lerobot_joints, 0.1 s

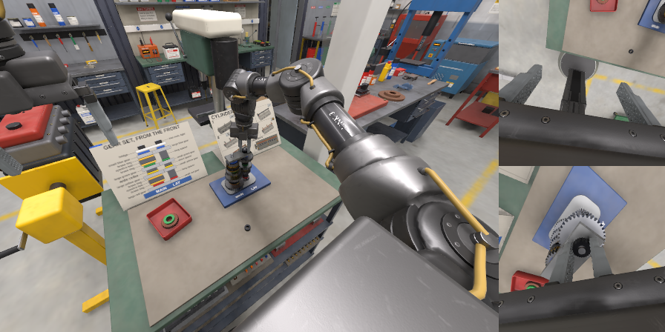R joints 102 28 -124 54 -72 25 -21, 651 -395 232, 0 0 -100, -67 -74 0, 24. L joints 160 -2 -138 96 -30 65 -167, 454 56 555, 0 0 -100, 0 -100 0, 110. Torso joints 921. Base. Head -35 43. Camera 119 -48 722, 60 -42 -68, -57 -82 0
{"right_j1.pos": 102.1, "right_j2.pos": 27.9, "right_j3.pos": -124.4, "right_j4.pos": 54.4, "right_j5.pos": -72.4, "right_j6.pos": 25.1, "right_j7.pos": -20.9, "right_grip.pos": 22, "left_j1.pos": 160.0, "left_j2.pos": -1.6, "left_j3.pos": -138.1, "left_j4.pos": 95.9, "left_j5.pos": -29.6, "left_j6.pos": 64.9, "left_j7.pos": -166.7, "left_grip.pos": 100, "t1.pos": 921.2, "forward.pos": 0.0, "left.pos": 0.0, "turn_left.pos": 0.0, "pan.pos": -35.0, "tilt.pos": 42.9}

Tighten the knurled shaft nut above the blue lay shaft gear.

{"right_j1.pos": 100.3, "right_j2.pos": 28.1, "right_j3.pos": -120.1, "right_j4.pos": 52.1, "right_j5.pos": -75.4, "right_j6.pos": 22.6, "right_j7.pos": 6.4, "right_grip.pos": 0, "left_j1.pos": 159.8, "left_j2.pos": -1.6, "left_j3.pos": -138.0, "left_j4.pos": 96.2, "left_j5.pos": -29.6, "left_j6.pos": 64.6, "left_j7.pos": -166.6, "left_grip.pos": 100, "t1.pos": 923.1, "forward.pos": 0.0, "left.pos": 0.0, "turn_left.pos": 0.0, "pan.pos": -34.9, "tilt.pos": 42.9}
